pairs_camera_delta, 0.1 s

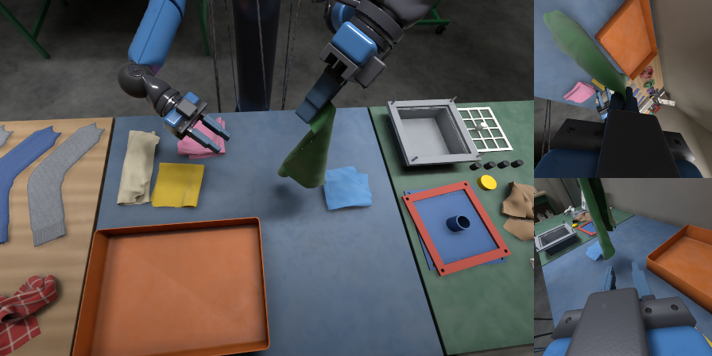R -111 -86 570, 79 58 18, -50 79 -37, 32. L 66 -106 385, -54 65 53, -47 29 -83, 6. Base. Camera 704, 6 -39 -92

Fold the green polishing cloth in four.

R: position x=+19 y=+4 z=-7 rotation rx=+0.0 ry=+0.4 rz=+0.9 | L: position x=+0 y=+0 z=+0 grip=-2 | base forward=+0 left=+0 turn_left=+0.0
